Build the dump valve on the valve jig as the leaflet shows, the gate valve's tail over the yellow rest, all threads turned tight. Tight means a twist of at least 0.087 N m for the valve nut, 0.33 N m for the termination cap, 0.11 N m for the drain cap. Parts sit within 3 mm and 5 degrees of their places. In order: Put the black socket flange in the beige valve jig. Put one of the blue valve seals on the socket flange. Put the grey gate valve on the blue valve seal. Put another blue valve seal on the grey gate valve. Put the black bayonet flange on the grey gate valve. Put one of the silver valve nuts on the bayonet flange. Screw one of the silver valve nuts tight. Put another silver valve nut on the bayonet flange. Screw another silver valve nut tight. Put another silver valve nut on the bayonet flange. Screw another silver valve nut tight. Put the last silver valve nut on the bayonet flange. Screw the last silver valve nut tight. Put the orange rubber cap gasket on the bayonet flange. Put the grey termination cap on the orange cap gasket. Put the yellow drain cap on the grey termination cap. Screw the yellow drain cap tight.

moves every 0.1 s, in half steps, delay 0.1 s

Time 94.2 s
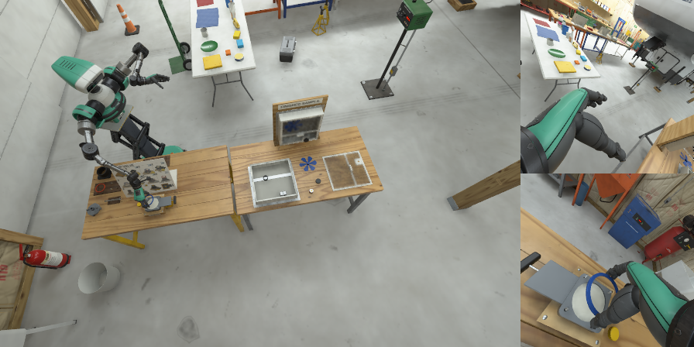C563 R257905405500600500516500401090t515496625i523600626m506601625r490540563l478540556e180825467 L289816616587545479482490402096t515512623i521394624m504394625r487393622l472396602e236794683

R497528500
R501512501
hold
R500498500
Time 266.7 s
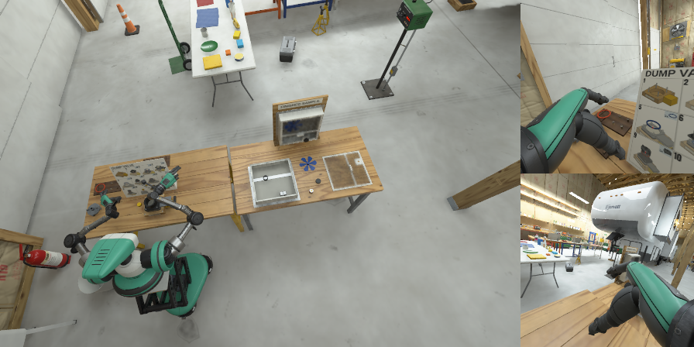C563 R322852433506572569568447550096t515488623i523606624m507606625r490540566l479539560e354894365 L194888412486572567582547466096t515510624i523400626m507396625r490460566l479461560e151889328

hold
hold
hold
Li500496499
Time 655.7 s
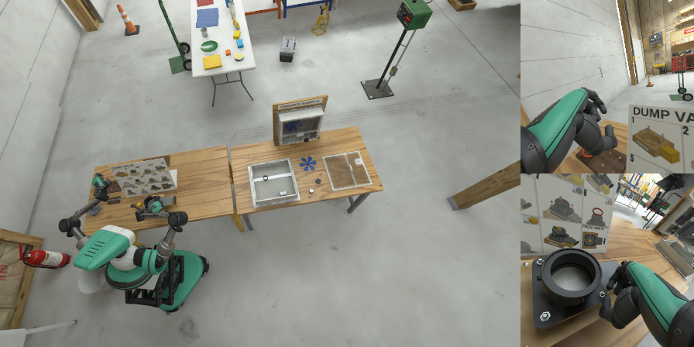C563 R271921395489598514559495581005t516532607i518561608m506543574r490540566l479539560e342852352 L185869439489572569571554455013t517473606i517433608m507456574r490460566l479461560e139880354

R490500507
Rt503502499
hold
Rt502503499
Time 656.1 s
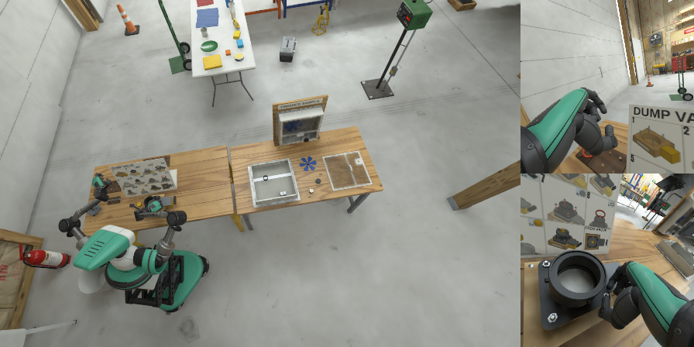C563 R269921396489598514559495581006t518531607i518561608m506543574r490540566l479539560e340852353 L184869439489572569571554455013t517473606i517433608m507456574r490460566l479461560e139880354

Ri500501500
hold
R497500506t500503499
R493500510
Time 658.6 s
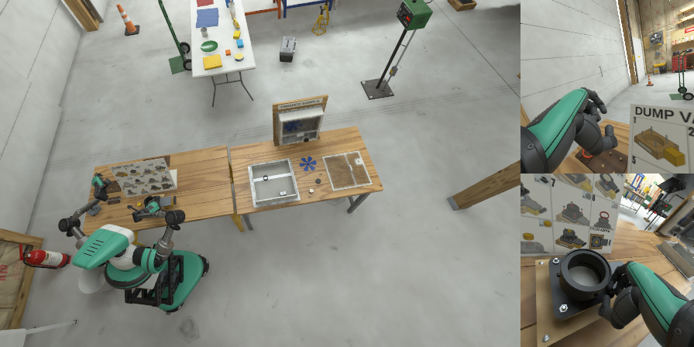C563 R266921395488598515557495582002t518533606i519557607m506543574r490540566l479539560e340852353 L183870440490572568571553455013t517473606i517433608m507456574r490460566l479461560e139880354

R542502498i497505501
R534502498i497507501
R504498507t499500500i499501500
R486500511i500499499
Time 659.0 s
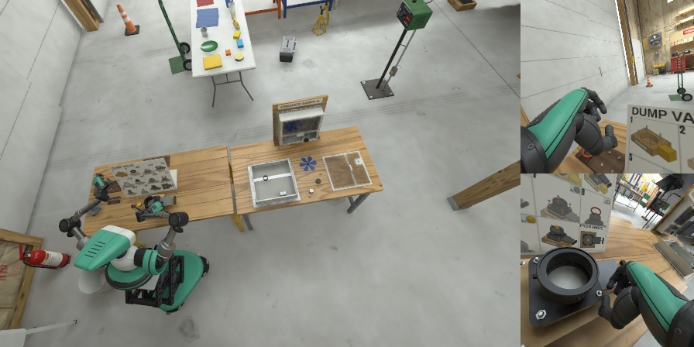C563 R273921394489598514559495581005t518533606i518562608m506543574r490540566l479539560e343852351 L186869439489572569571554454013t517473606i517433608m507456574r490460566l479461560e140880354

R481500509
R489500505
Rt505499502
Rt506499502
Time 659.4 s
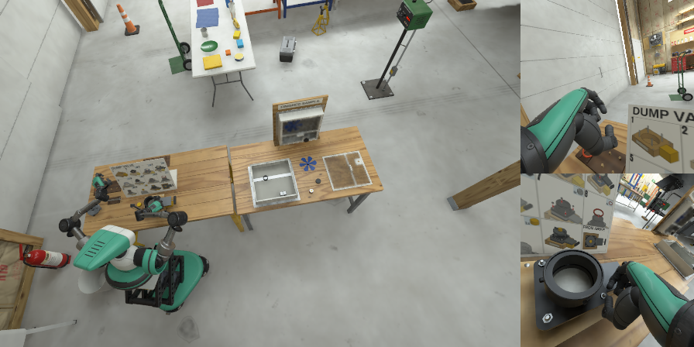C563 R271921396489598514559495581004t513534605i518561608m506543574r490540566l479539560e342853353 L185869439489572569571554455013t517473606i517433608m507456574r490460566l479461560e140880354

R491500503t507498502
R490500504t508498502
R487500507t509498502
R483500511t510497502
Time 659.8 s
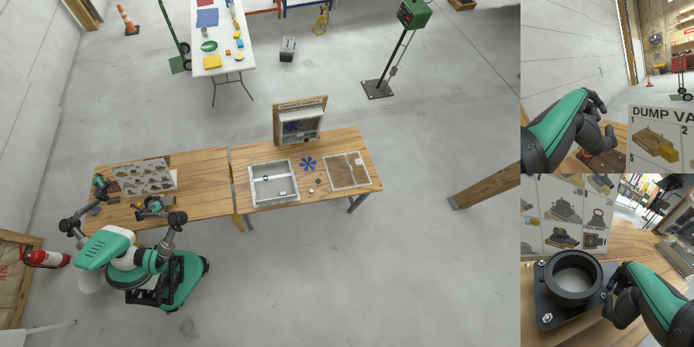C563 R271921396489598514559495581003t513534605i518561608m506543574r490540566l479539560e341853353 L185869439489572569571554455013t517473606i517433608m507456574r490460566l479461560e140880354

R477500514t511497502
R473500515t513497503
R469502508
R467502501t517497503
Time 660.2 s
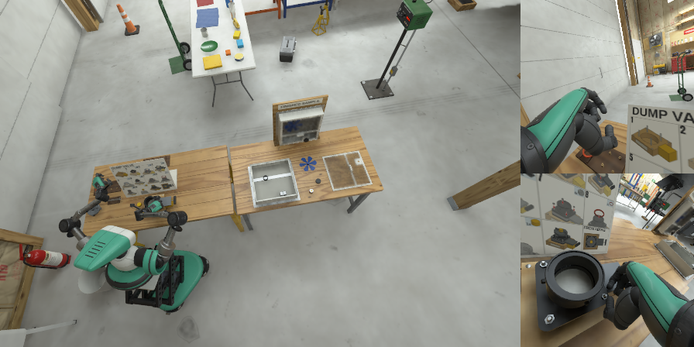C563 R270921396489598514559495581003t510535605i518561608m506543574r490540566l479539560e340853354 L186869439489572569571554455013t517473606i517433608m507456574r490460566l479461560e140880354

R463502493t519496503
R475502491t511499501
R493498487t497501500
R509500492t495502499
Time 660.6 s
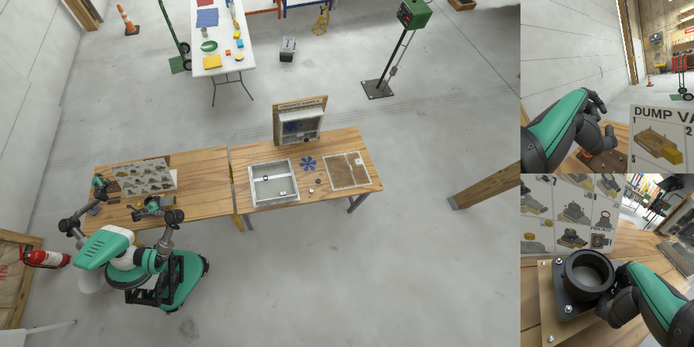C563 R264921394489598515558495581007t525531608i518561608m506543574r490540566l478539560e337852355 L184869439489572569571554455013t517473606i517433608m507456574r490460566l479461560e139880354

R513500493t493502499e507494493
R513502493t496501499e512494492
R512502492i500501501
hold
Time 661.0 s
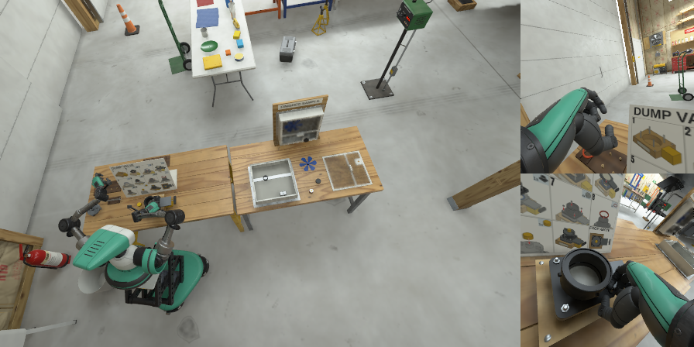C563 R265921394489598515558494581004t518533607i518560607m506543574r490540566l479539560e338851355 L184870440489572568571554455013t517473606i517433608m507456574r490460566l479461560e139880353

Ri499501501
Ri499501501
hold
R514500498
R517498503i498502502
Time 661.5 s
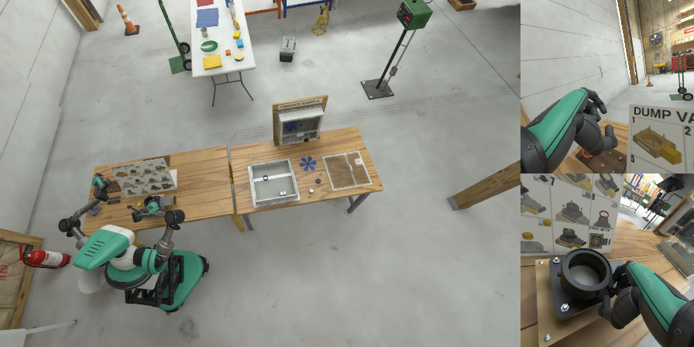C563 R266921394489598515558494581004t518533606i519560607m506543574r490540566l479539560e338851354 L184870440489572568571554455013t517473606i517433608m507456574r490460566l479461560e139880354

R517498503
Ri498504502
Ri499502500
Ri500500499
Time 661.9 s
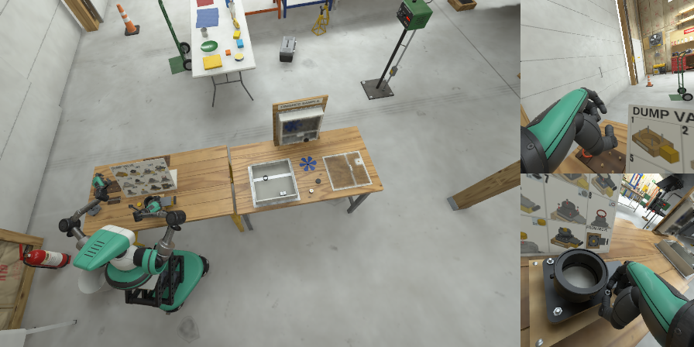C563 R268921394489598514559495581005t518533606i518562609m506543574r490540566l479539560e339852354 L185869440489572569571554454013t517473606i517433608m507456574r490460566l479461560e140880354

Ri500499499
hold
hold
hold
R504500502504506499500
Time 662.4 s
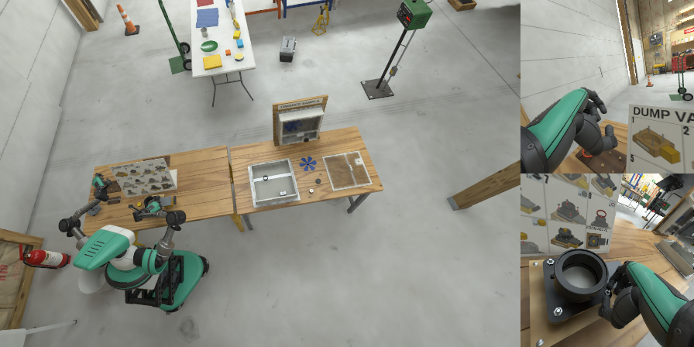C563 R268921395489598514559495581005t518533606i518562608m506543574r490540566l479539560e339852354 L185869440489572569571554455013t517473606i517433608m507456574r490460566l479461560e139880354

R506500503506508497500
R503500503503506497500
R500500500501502499500
hold
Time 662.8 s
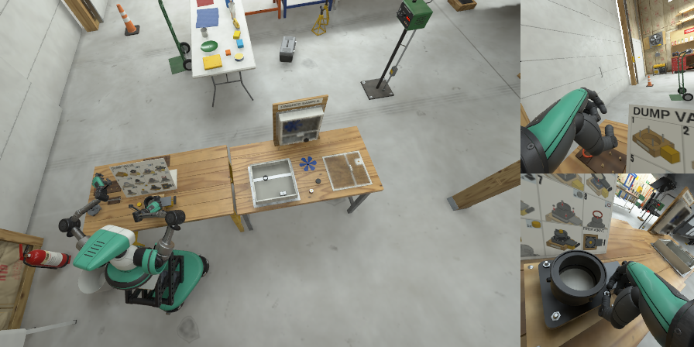C563 R269921395491598517562492578005t518533606i518562608m506543574r490540566l479539560e338852354 L185869440489572569571554455013t517473606i517433608m507456574r490460566l479461560e139880354

R501500499
hold
hold
Rt500504500i501494500
hold
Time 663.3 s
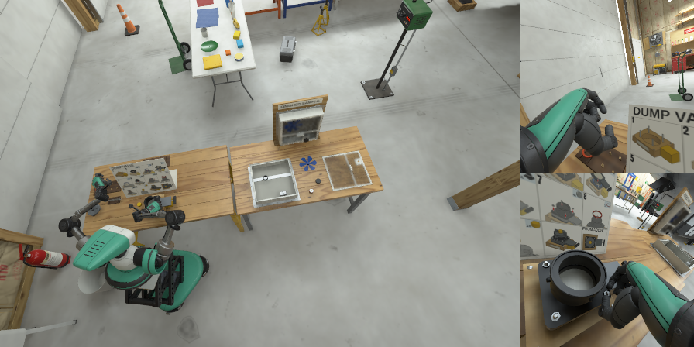C563 R269921395491598518562492578005t518533606i518562608m506543574r490540566l479539560e338852354 L185869440489572569571554455013t517473606i517433608m507456574r490460566l479461560e139880354

Ri501494499
Rt500498500i501494500
Ri500497500
Rt501504497i501494497m500500499r500500499l500500499
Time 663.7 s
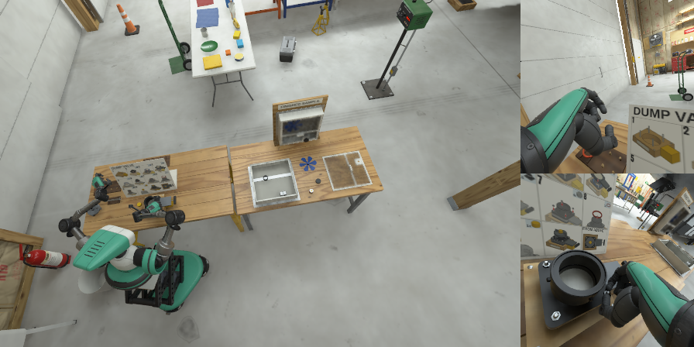C563 R269921395491598518562491578000t518535607i519556608m506543574r490540566l479539560e338851354 L185869439489572569571554455013t517473606i517433608m507456574r490460566l479461560e139880354

Rt500504498i500497497m500500497r500500497l500500497
Rt500505498i500496497
Ri501495497m500500497
Rt500505498i501494497m500500498r500501498l501500499
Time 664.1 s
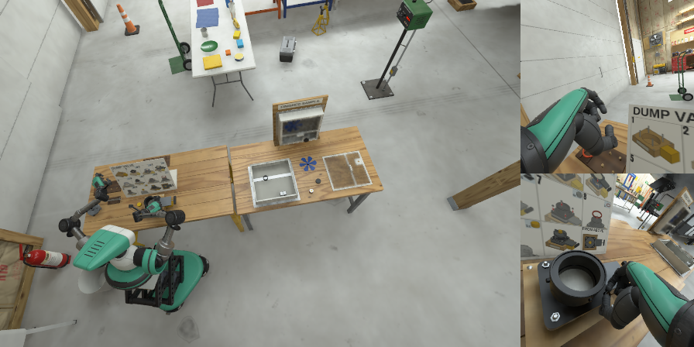C563 R269921395491598518562492578000t518534606i519555608m506543572r490540564l478539558e338851354 L185869440489572569571554455013t517473606i517433608m507456574r490460566l479461560e139880354

Rt501506497m500500498l501501499
Ri502493496r500501498l500501498
hold
Rt501508496i502491495m500500498
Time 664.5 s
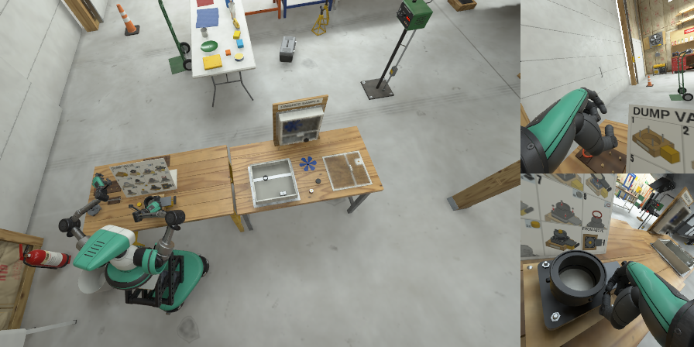C563 R269921395491598518562492578000t517535606i519555608m506543570r490541562l479540556e338851354 L185869440489572569571554455013t517473606i517433608m507456574r490460566l479461560e139880354

hold
Rt501509496i500490495r500500499l500500499
hold
Rt502510495i501489493m500501499r500501498
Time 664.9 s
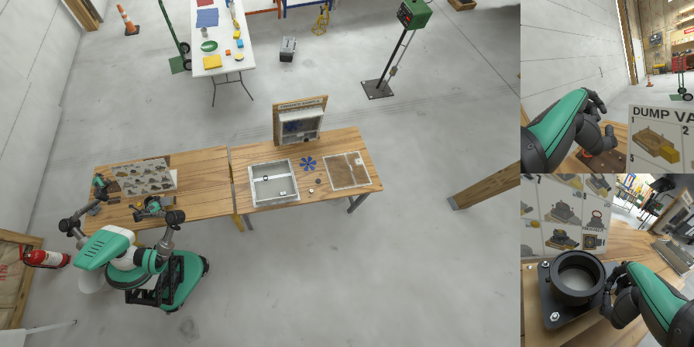C563 R269921395491598518562492578000t517535606i519555609m506543568r490541561l478540555e338851354 L185869440489572569571554455013t517473606i517433608m507456574r490460566l479461560e139880354

hold
Rt502512494i503488492m500501498l501500499
hold
Rt502513493i502487491r499500499
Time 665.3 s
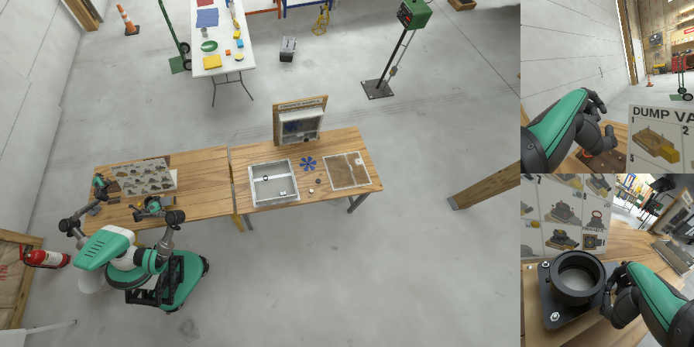C563 R269921395491598518562492578000t517535606i519555609m506544566r490542559l479540554e338851354 L185869440489572569571554455013t517473606i517433608m507456574r490460566l479461560e139880354

hold
R499500499500506500500t502514492i503486491m500500499l500501499
R499500499500518500500
R499500499500526500500t502515491i503485489m500500499r500501499l500501499
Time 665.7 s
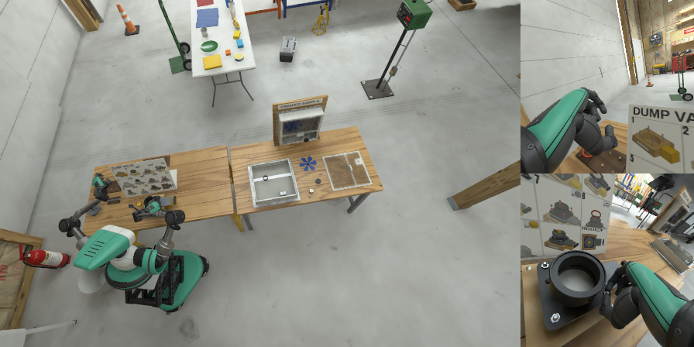C563 R269921395492598518566492575000t517535606i519555609m506545565r490542558l478541553e336851355 L185869440489572569571554455013t517473606i517433608m507456574r490460566l479461560e139880354

R499502499500530500500
R497502497500530500500t502517491i503484489m500500499r500501498l500500499e466498513
R497500497500528500500
R497500497500522500500t503517490i503483488m500500498l500500499
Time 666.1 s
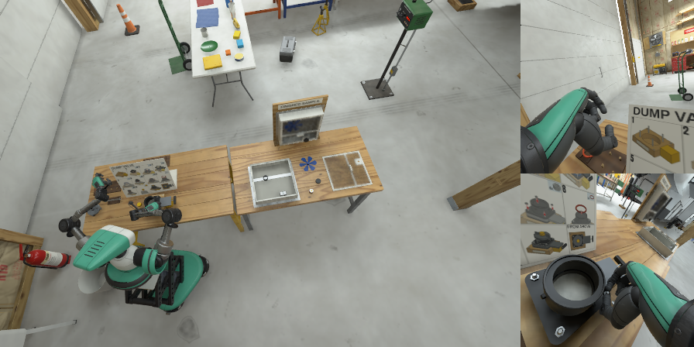C563 R269921395496598519580492559000t517535607i519555609m506545564r490543557l478541552e330851358 L185869440489572569571554455013t517473606i517433608m507456574r490460566l479461560e139880354

R499502499
R499502499500504500500
hold
hold
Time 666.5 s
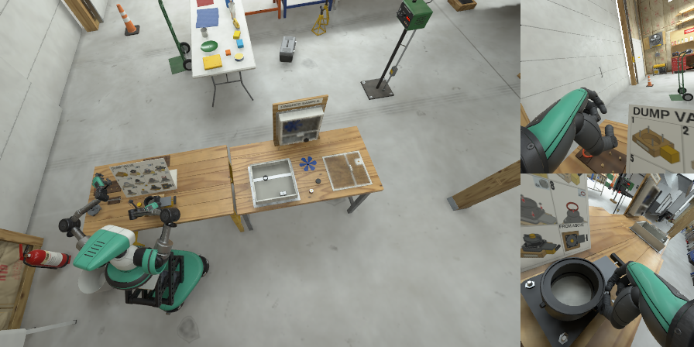C563 R269921395497598520583492555000t517535607i519555609m506545563r490543556l478542551e329852358 L185869440489572569571554455013t517473606i517433608m507456574r490460566l479461560e139880354

R500500500
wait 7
Rt502512493i502487492
Rt501504498i501496498
R499500499t500499500i500501500
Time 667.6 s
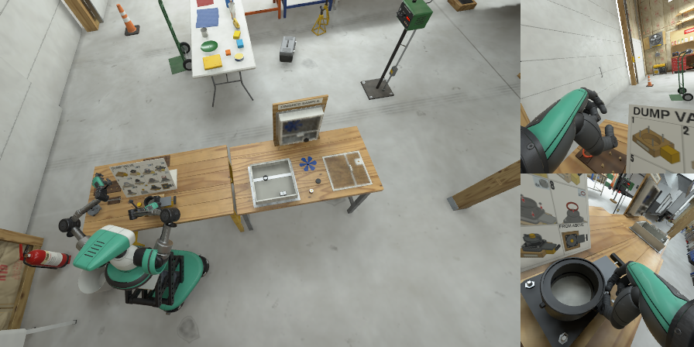C563 R269921395497598519583492555000t517535607i519555609m506545563r490543556l478541551e329852358 L185869440489572569571554455013t517473606i517433608m507456574r490460566l479461560e139880354

Rt500498500
Rt500497500i499503500
Rt500496500i499503500
R500500500t500495500i499508500m500499502r500499502l500500501
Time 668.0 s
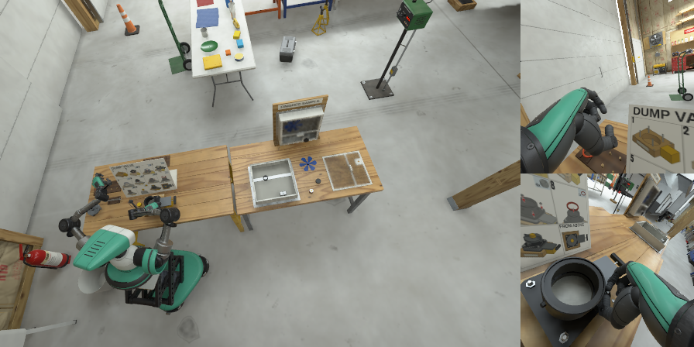C563 R269921395497598519583492555003t517533606i519557609m506545563r490543556l478541551e329852358 L185869440489572569571554455013t517473606i517433608m507456574r490460566l479461560e139880354

Rt500498500i499506499m500499506r500498503
R500500500m500499509r500497504l501498505
Rt500501500m500500508r500499506l501499503
Rm500500506r500500504l501497504
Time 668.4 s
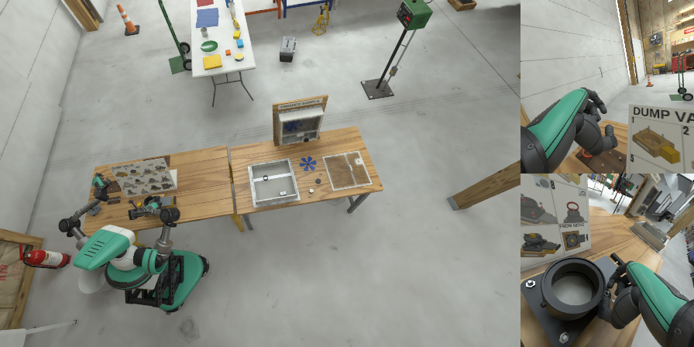C563 R269921395497598520583492555008t517530606i518564608m506543571r490540561l478540555e329852358 L185869440489572569571554455013t517473606i517433608m507456574r490460566l479461560e139880354

Rr500500503l501498503
Rr500500502l501499503
Rr500500502
Rr500500502
Rl500500501
Rl500500501
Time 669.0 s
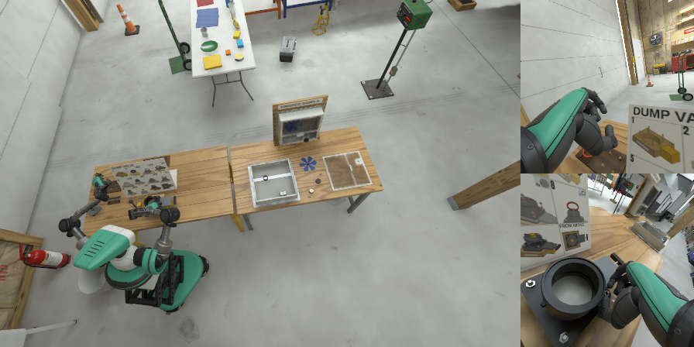C563 R269921395497598520583492555008t517531606i518564608m506543574r490540566l479539559e329852358 L185869440489572569571554455013t517473606i517433608m507456574r490460566l479461560e139880354

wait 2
R500496500
R500494500499498499500
R500490500499490499500
R500490500500478500500
R500492500500452500500
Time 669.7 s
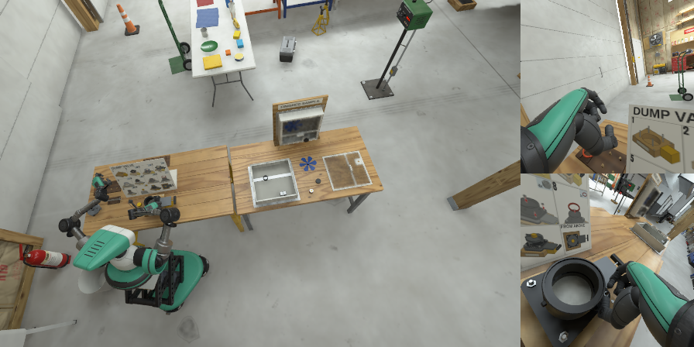C563 R269920395497598519582492557008t517531606i518564608m506543574r490540566l479539559e329851358 L185869440489572569571554455013t517473606i517433608m507456574r490460566l479461560e139880354

R501496501500430500500e573502466
R504496502501432499500
R503496500503448500500
R500498500501472501500
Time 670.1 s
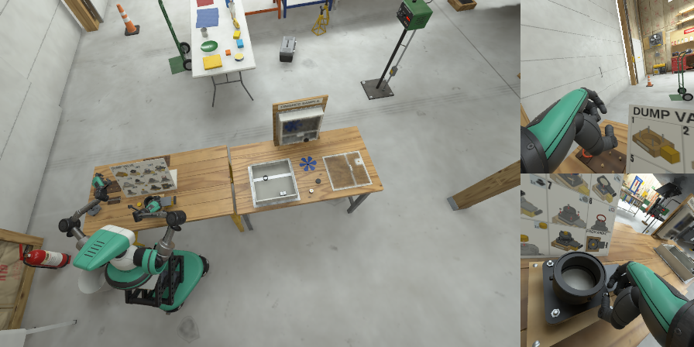C563 R269919395490598516548491587008t517531606i518564608m506543574r490540566l479539559e344852351 L185869440489572569571554455013t517473606i517433608m507456574r490460566l479461560e139880354

hold
hold
R500500500500500500500
hold
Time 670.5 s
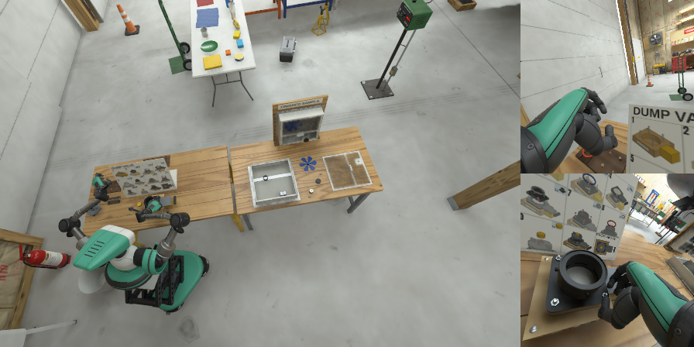C563 R268919395488598515541491591008t517531606i518564608m506543574r490540566l479539559e346853350 L185869440489572569571554455013t517473606i517433608m507456574r490460566l479461560e139880354

hold
R500502500499506501500
R499504499499512501500
R500506497497520503500
R500508497496524501500
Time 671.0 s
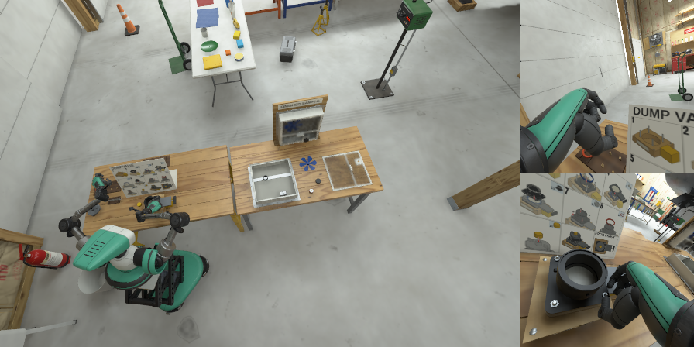C563 R268919395488598515546492588008t517531606i518564608m506543574r490540566l479539559e344853352 L185869440489572569571554455013t517473606i517433608m507456574r490460566l479461560e139880354

R500508497496522501500e476496512
R499506499499516501500e480494508
R499502499499508501500
hold
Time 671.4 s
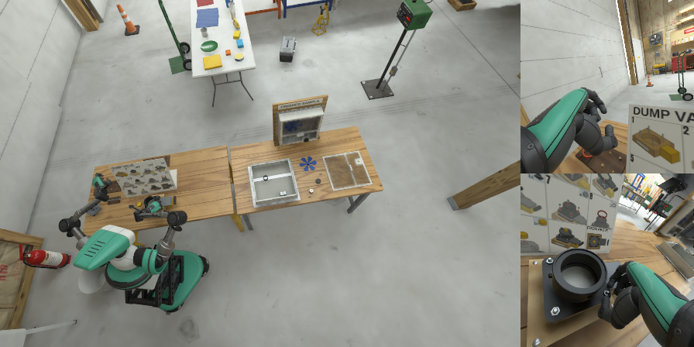C563 R268921395489598515558495581008t517531606i518564608m506543574r490540566l479539559e340852354 L185869440489572568571554455013t517473606i517433608m507456574r490460566l479461560e139880354

hold
hold
R500500489
R500500480
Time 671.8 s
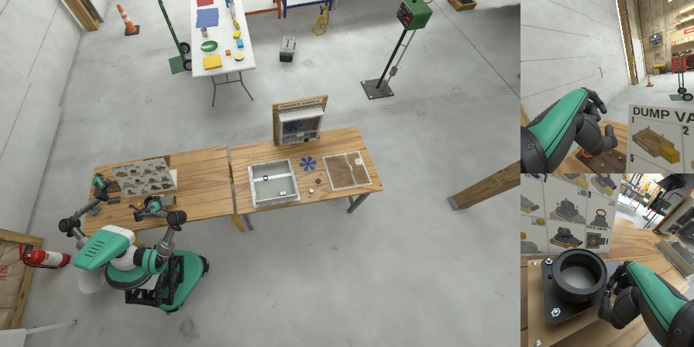C563 R268921395489598514558495581008t517531606i518564608m506543574r490540566l479539559e340853354 L185869440489572569571554455013t517473606i517433608m507456574r490460566l479461560e139880354

R505500482
R510500490
R513500502i500499500
R514500512
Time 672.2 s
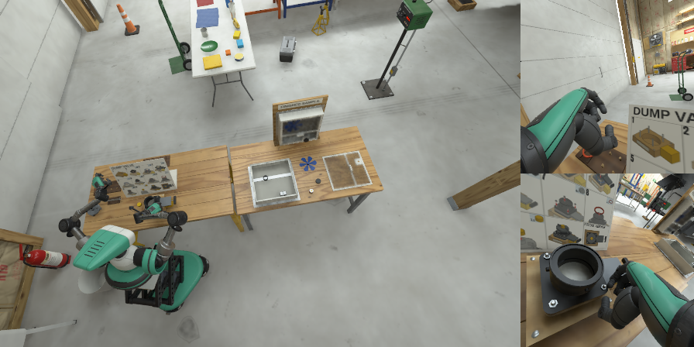C563 R270921392489598514558495581008t517531606i518564608m506543574r490540566l479539559e342853353 L185869440489572569571554455013t517473606i517433608m507456574r490460566l479461560e139880354

R512500516
R510498513
R501498510
R491500508
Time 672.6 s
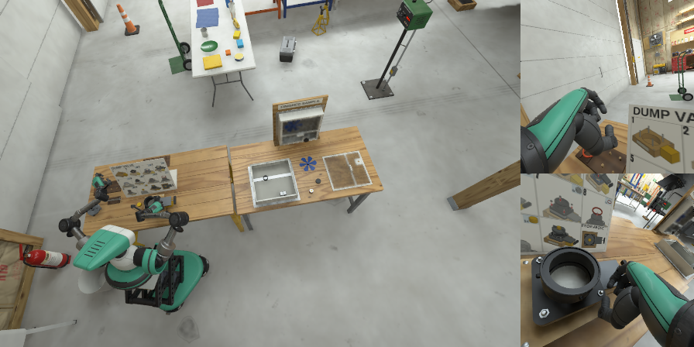C563 R272921394489598514558495581008t517531606i518563608m506543574r490540566l479539559e344853352 L185869440489572569571554455013t517473606i517433608m507456574r490460566l479461560e139880354

R487500507
R487498507
R491498505
hold
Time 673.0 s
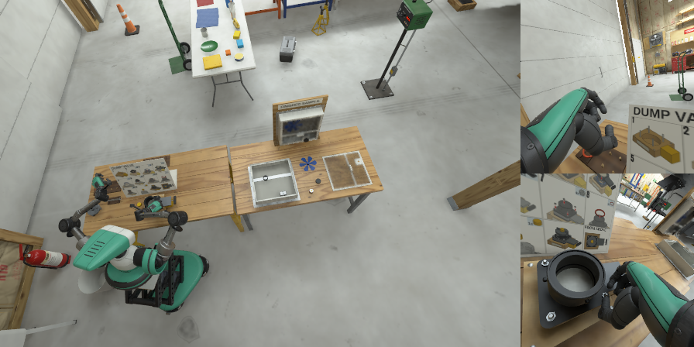C563 R269921396489598514558495581009t517530607i518563608m506543574r490540566l479539559e342853353 L185869439489572569571554455013t517473606i517433608m507456574r490460566l479461560e139880354

Rt501501500
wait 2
R496500504t501502499
R491500508
R488500508
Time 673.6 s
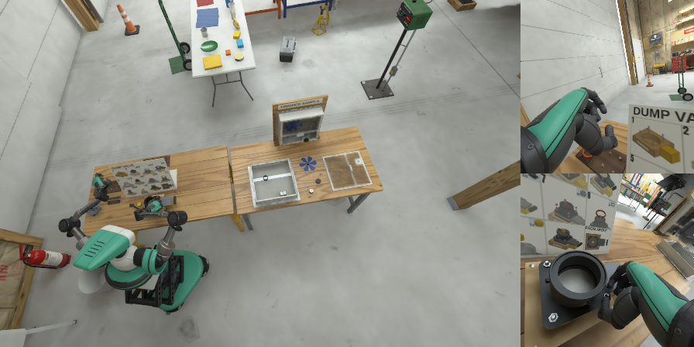C563 R269921396489598514558495581009t517530607i518563608m506543574r490540566l479539559e341854354 L185869439489572569571554455013t517473606i517433608m507456574r490460566l479461560e139880354

R487500507
R487500498
R490500490t500499500e490492501
R490500484
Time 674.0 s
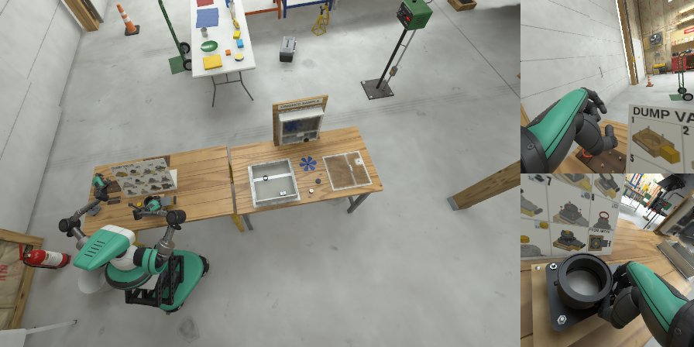C563 R266921397489598514558495581007t518532606i518563608m506543574r490540566l479539559e338854355 L185869440489572568571554455013t517473606i517433608m507456574r490460566l479461560e139880354

R490498484
R498498486
R506500489
R512500492
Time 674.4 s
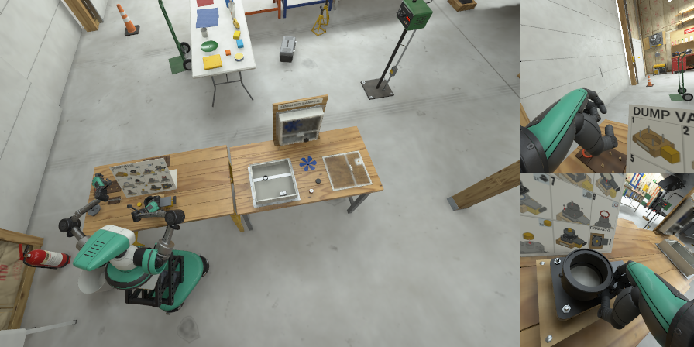C563 R265921394489598514558495581008t518531606i518563608m506543574r490540566l479539559e337852355 L185869440489572569571554455013t517473606i517433608m507456574r490460566l479461560e139880354

R514500492
R513500490
hold
Ri500497499
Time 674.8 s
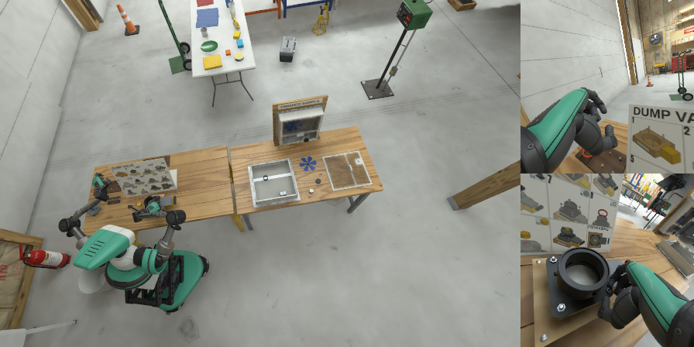C563 R267921393489598514558495581009t518531606i518565609m506543574r490540566l479539559e339853354 L185869440489572568571554455013t517473606i517433608m507456574r490460566l479461560e139880354

hold
hold
R503500494i500496498
R507500490
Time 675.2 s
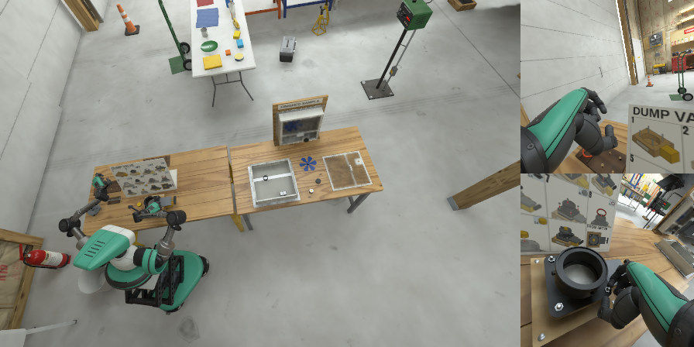C563 R267921393489598514559495581009t518530606i517565608m506543574r490540566l479539559e339853354 L185869440489572569571554455013t517473606i517433608m507456574r490460566l479461560e139880354

R512500489
R512500492i501496498
R513500502i500497499
R514500512i500500501
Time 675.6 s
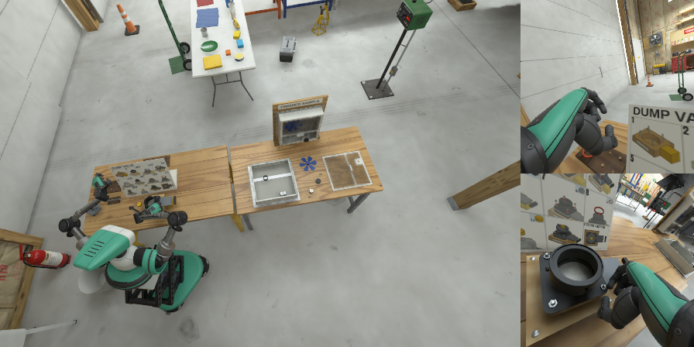C563 R270921391489598514558495581007t518530606i518561607m507543574r490540566l479539559e342853353 L185869439489572569571554455013t517473606i517433608m507456574r490460566l479461560e139880354

R512500516i500502501
R508498514
R500498511
R491500508
